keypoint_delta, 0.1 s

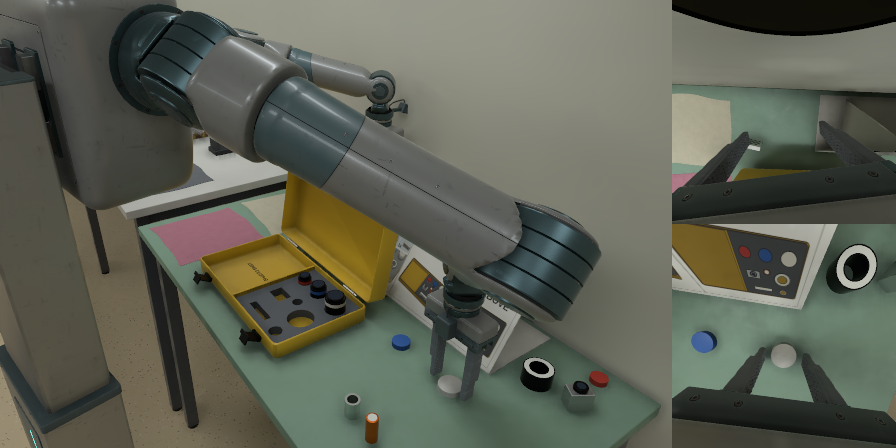R 218 720 737, -1 100 -1, 56 0 -83, 66. L 109 567 1284, 0 100 0, 70 0 -71, 128. Base. Camera 743, 0 47 88, 100 -1 0

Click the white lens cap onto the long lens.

R500510500502501500502501499 L500500500
